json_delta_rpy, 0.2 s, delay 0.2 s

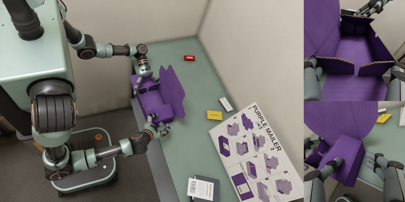R 477 -145 87, 67 53 -52, 45 -85 -27, 55, tips 0 -38 146, 12 34 147, -12 34 146. L 487 73 40, 1 -93 -38, -100 -3 6, 126, tips 0 86 139, 12 -81 143, -12 -72 146. Base. Camera 192 -572 1136, 23 45 -86, 95 -29 10

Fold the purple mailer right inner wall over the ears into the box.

{"right": {"position": {"x": 11.5, "y": 8.7, "z": -10.7}, "rotation": {"roll": -0.1, "pitch": 1.8, "yaw": -0.5}, "thumb": {"thumb_x": 0.0, "thumb_y": 1.4, "thumb_z": 0.3}}, "left": {"position": {"x": 0.1, "y": 0.4, "z": -0.1}, "thumb": {"thumb_x": 0.0, "thumb_y": 3.1, "thumb_z": -2.6}, "index": {"index_x": 0.0, "index_y": -4.4, "index_z": -3.0}, "middle": {"middle_x": 0.0, "middle_y": -3.5, "middle_z": -0.2}}}
